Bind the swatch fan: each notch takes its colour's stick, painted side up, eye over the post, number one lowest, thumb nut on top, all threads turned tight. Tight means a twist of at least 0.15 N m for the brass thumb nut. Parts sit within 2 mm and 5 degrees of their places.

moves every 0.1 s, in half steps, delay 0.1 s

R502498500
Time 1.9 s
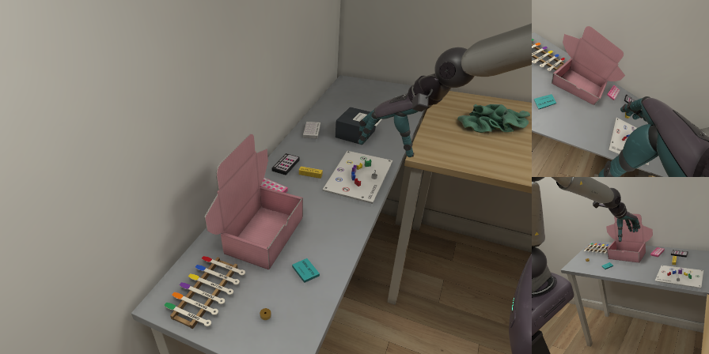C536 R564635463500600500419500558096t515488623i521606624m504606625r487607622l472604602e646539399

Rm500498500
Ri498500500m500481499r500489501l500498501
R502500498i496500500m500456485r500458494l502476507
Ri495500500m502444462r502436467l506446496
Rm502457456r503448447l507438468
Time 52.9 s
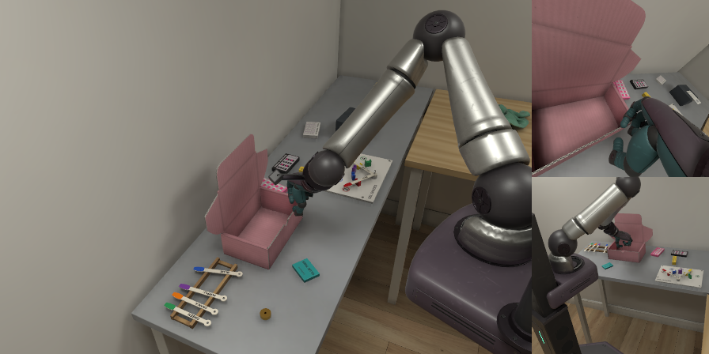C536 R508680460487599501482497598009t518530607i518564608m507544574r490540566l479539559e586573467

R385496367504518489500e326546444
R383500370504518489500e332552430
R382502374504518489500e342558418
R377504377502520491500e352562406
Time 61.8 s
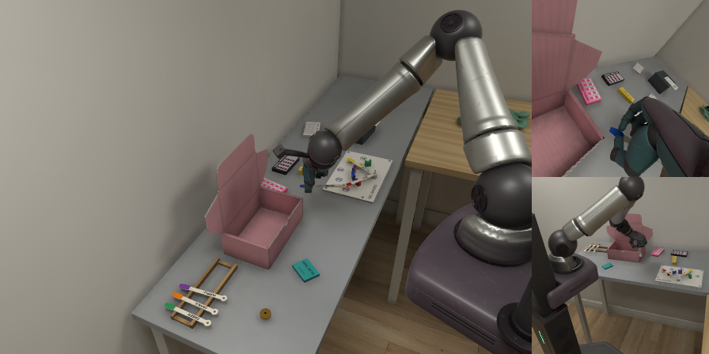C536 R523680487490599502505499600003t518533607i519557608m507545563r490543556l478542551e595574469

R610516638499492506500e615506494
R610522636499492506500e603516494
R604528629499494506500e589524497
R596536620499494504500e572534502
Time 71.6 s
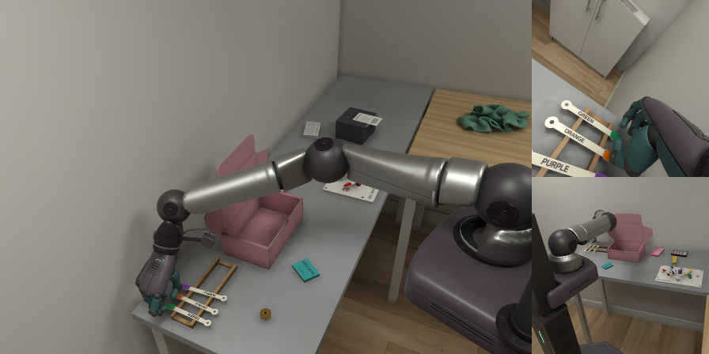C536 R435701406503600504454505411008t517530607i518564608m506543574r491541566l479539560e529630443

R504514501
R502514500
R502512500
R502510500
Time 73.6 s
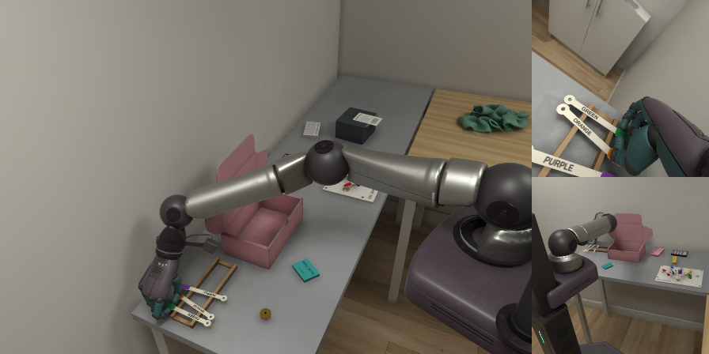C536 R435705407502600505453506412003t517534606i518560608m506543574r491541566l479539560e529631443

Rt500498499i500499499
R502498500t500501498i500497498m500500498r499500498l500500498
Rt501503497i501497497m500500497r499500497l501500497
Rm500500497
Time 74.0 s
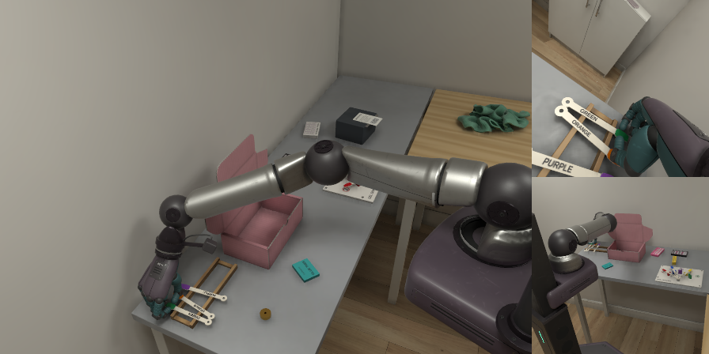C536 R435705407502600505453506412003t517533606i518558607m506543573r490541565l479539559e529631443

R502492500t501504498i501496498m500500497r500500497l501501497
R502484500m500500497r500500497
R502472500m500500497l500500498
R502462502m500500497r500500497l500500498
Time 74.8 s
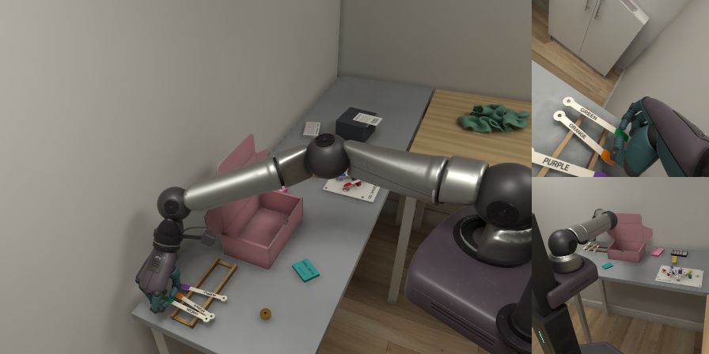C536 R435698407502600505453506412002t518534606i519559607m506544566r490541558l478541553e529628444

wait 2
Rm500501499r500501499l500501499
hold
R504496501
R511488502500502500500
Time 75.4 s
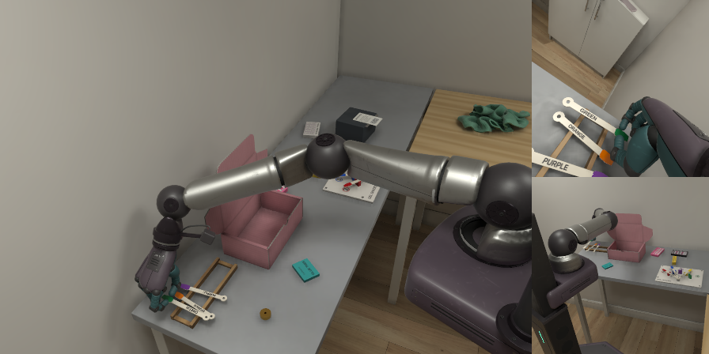C536 R435698407502600505453506412003t518534606i519559607m506544563r490542556l478542551e529628444

R522478506500506500500
R543458512500510500500
R567440520500516500500
R598426532500520500500
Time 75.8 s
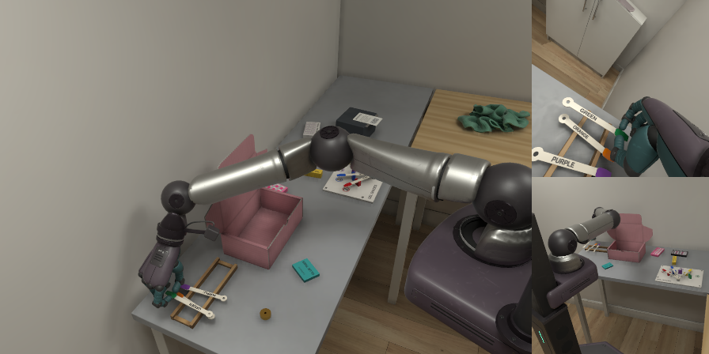C536 R439694408503600505450506414003t518534606i519559607m506544563r490542556l478542551e532625448

R622422544500524500500e612420605
R641430556498526500500e634420605
R652444569498524500500e649426596
R652460581498524498500e654440582
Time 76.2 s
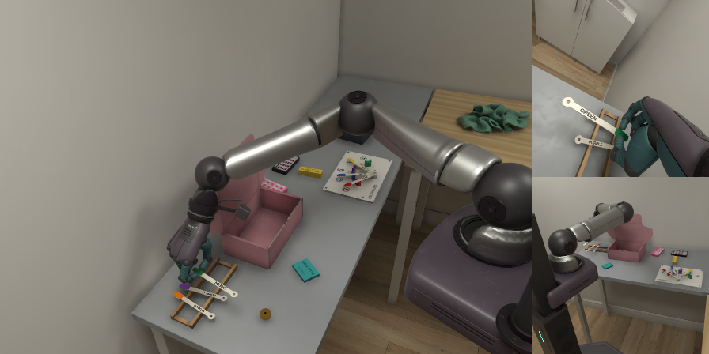C536 R456683415503600505439506421003t518534606i519559607m506544563r490542556l478542551e548613464

R650472591498522498500e660450569
R646482602498522498500e662466557
R640488612500522498500e664480546
R633494619500522498500
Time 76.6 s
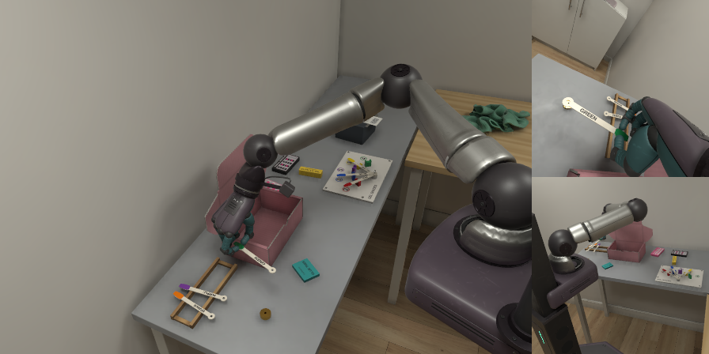C536 R479678429503600504430505429003t518534606i519559607m506544563r490542556l478542551e573604476

R626496624500522498500
R619498630500522500500
R615498635498522500500e647512502
R612500637498522500500e635516494
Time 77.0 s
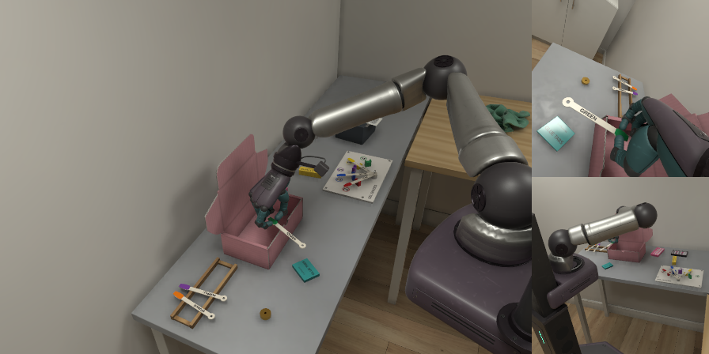C536 R499678449504600503422505438003t518534606i519559607m506544563r490542556l478542551e598602480

R612502639498522498500e626520488
R610502640500522498500e613518482
R608504640500522500500e602524480
R608504640500522500500e592526478
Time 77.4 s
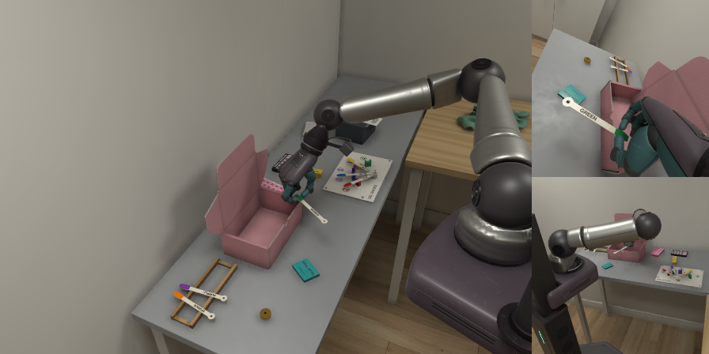C536 R518678474504600501414504449003t518534606i519559607m506544563r490542556l478542551e623606478

R606504640500522500500e583522476
R606506640500522500500e571522476
R606506640500522500500e553524482
R607506642500522500500e546528483
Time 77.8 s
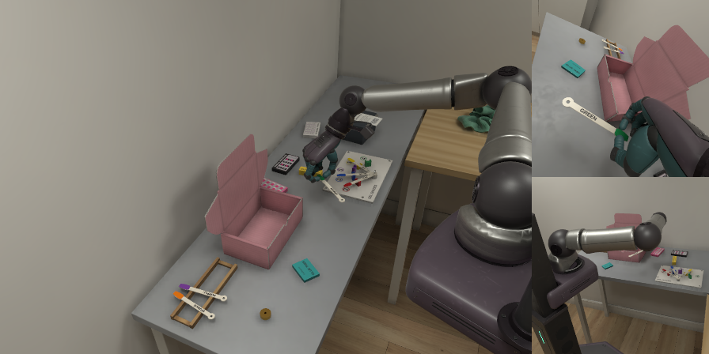C536 R533679493503600501409503458003t518534606i519559607m506544563r490542556l478542551e633609475

R607508642500522498500e532526488
R605512643500524498500e521528492
R604514641500524500500
R604518641500522500500
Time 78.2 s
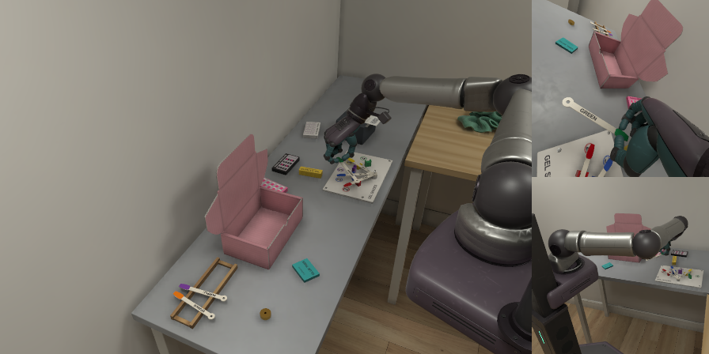C536 R549681516504600500405503470003t518534606i519559607m506544563r490542556l478542551e639613473

R604520639502522500500
R599528632502520500500e470536516
R593536623502520500500e459544520
R577548601500516500500
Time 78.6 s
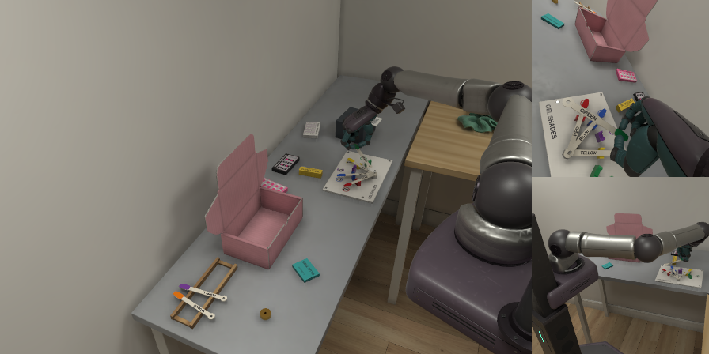C536 R565684538503600499402503481003t518534606i519559607m506544563r490542556l478542551e638618474

R560554578500514498500
R538554550
R521546526
R510530510502502500500
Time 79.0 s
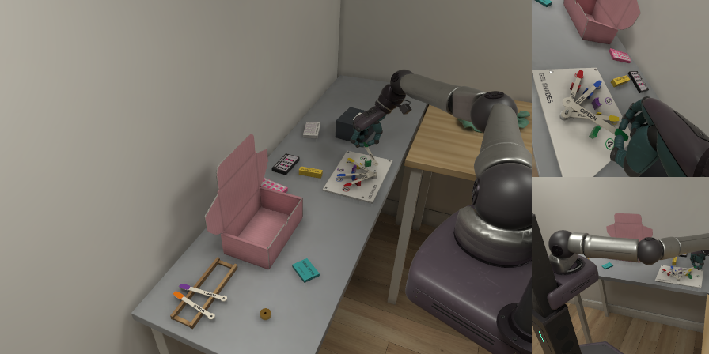C536 R574693551503600498401503488003t518534606i519559607m506544563r490542556l478542551e630625477

hold
hold
hold
hold
hold
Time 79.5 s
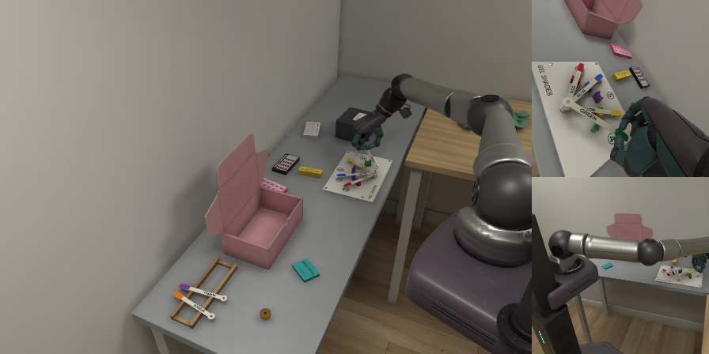C536 R575696552503600499401503489003t518534606i519559607m506544563r490542556l478542551e629627477

hold
R497498496
R497498494
hold
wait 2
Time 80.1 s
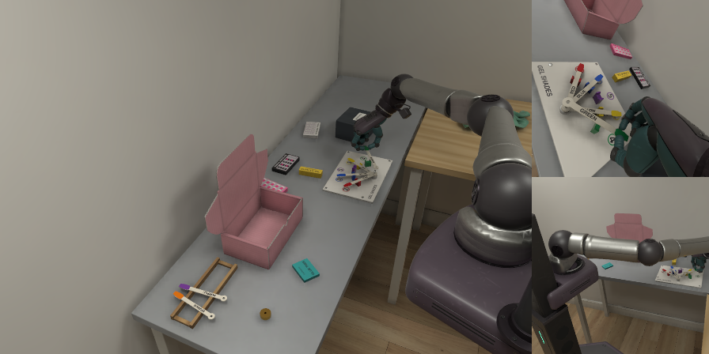C536 R575696551503600499401503489003t518534606i519559607m506544563r490542556l478542551e629627477

R497504496500500498500
R495508497
R495510495
R497508496502500498500
R499506496
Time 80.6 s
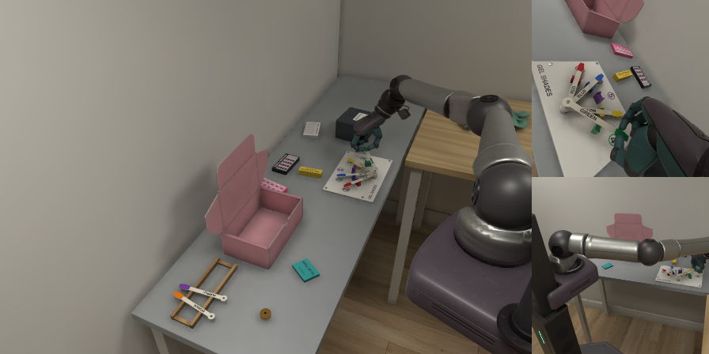C536 R574697551504600499401504489003t518534606i519559607m506544563r490542556l478542551e628627477

R499506496
R500506498500500500500
R500506500
R500504498
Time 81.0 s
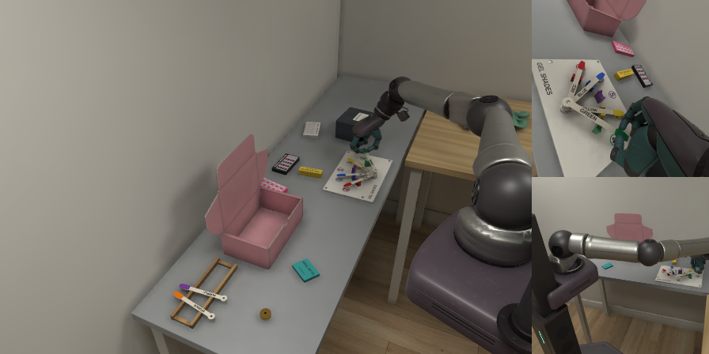C536 R574698551505600499401505489003t518534606i519559607m506544563r490542556l478542551e628628477

R499502496
R499500496
Rt499504497i500496499r500501500
hold
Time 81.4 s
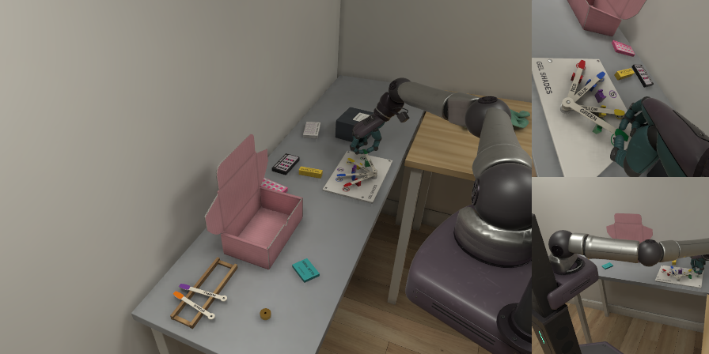C536 R574699551505600499401505489003t518534606i519559607m506544563r490542556l478542551e628628477

hold
R502504498499502504500
R502508498498502511500
R504512497496502509500
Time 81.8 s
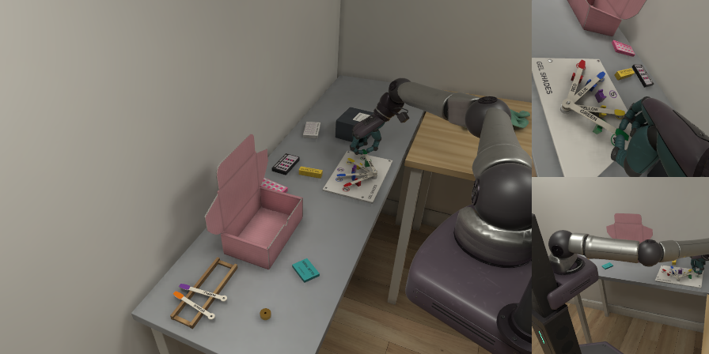C536 R574699551504600499401504489002t517535605i518559608m506544563r490543556l478542551e628628477

R502512498
R500510498
hold
hold
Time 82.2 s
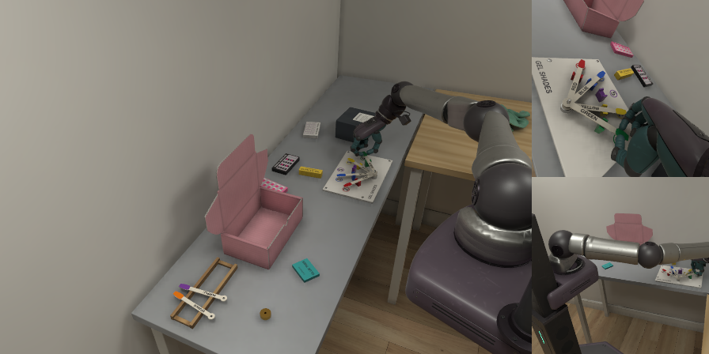C536 R574701551500600497401500490002t517535605i518559609m506544563r490543556l478542551e627631477

Rt500503499i501494497
hold
hold
Rt500502499i500497499
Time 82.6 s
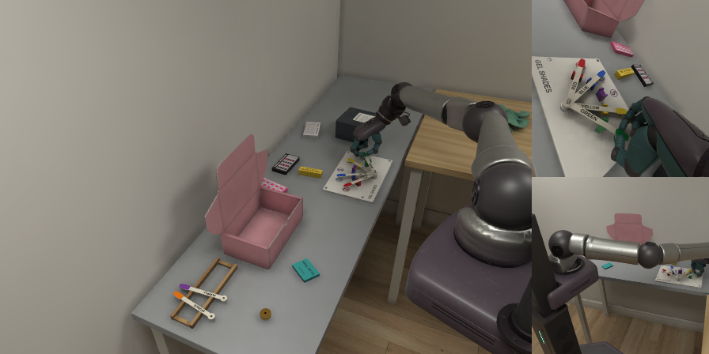C536 R574702551500600497401500490003t517534606i518559608m506544563r490543556l478542551e627631477

Rt500501499i500501500
Rt500498500i500503500
Rt500496500i500504500
Rt500497500i499504500m500500502r500499501l500499501
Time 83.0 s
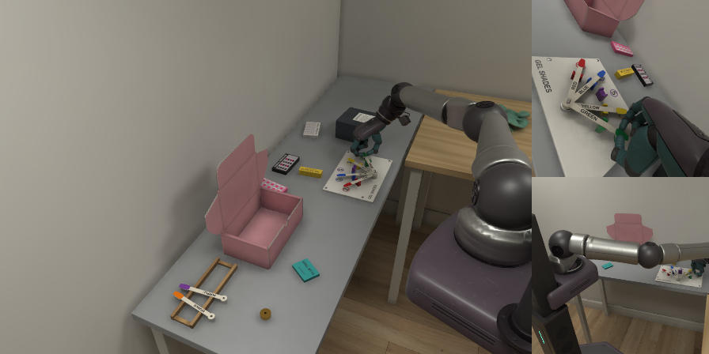C536 R574702551500600497401500490003t517534605i518560608m506544563r490543556l478542551e627631477

Rm500499506r500498504l500500503
Rt501500500m500498507l500499504
Rm500499507r500499507l501498506
R499492496t500500501i500500499m500500505r500499505
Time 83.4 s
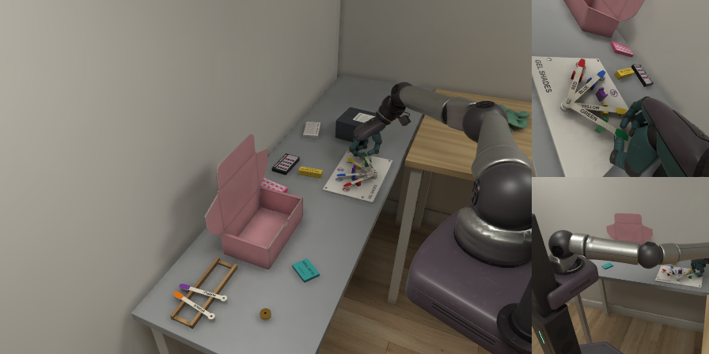C536 R574702551500600497401500490007t517531606i518564608m506543569r490541560l478541554e627631477

R499482496m500501504r500499504l500499502
R491464487500504500500r500500502l500500502
R481448473500510500500r500500502
R464434450500518500500e571456476
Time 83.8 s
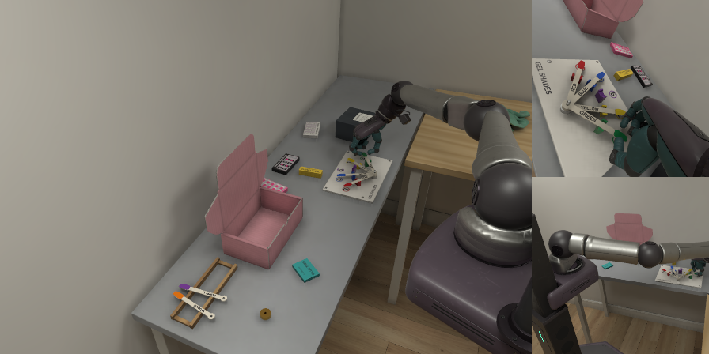C536 R574700551501600497400500490008t517531606i518564608m506543574r490540564l478540558e628630477

R446426423500528500500
R428424400500536500500l501499501
R416432380500542500500
R407444367500546500500e552392464
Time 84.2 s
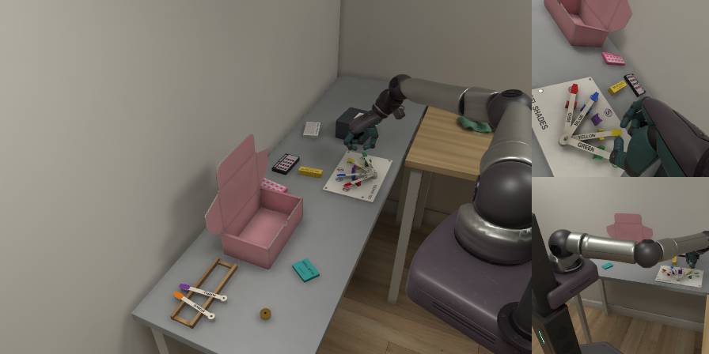C536 R567689542501600497400501503008t517531606i518564608m506544574r490540566l478539559e640621473

R401458358500548502500e525378469
R399470355500548502500e485356476
R396478353500548500500e435326482
R405486366498544500500e393314482
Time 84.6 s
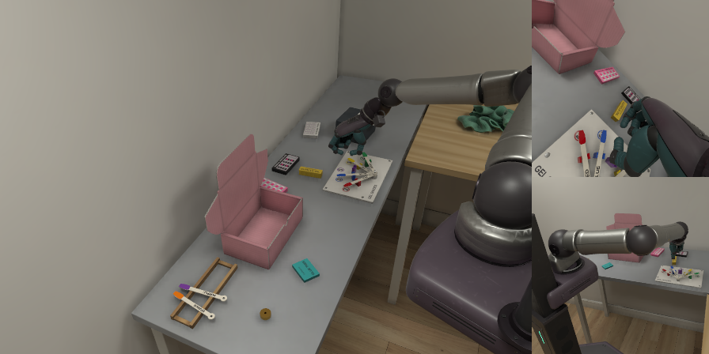C536 R552682522501600498404501528008t517531606i518564608m506544574r490540566l479539560e646602468

R422490389498536500500e371328476
R440492412498530502500e359348468
R451494426500524502500e340362453
R456494431500522500500e310366435
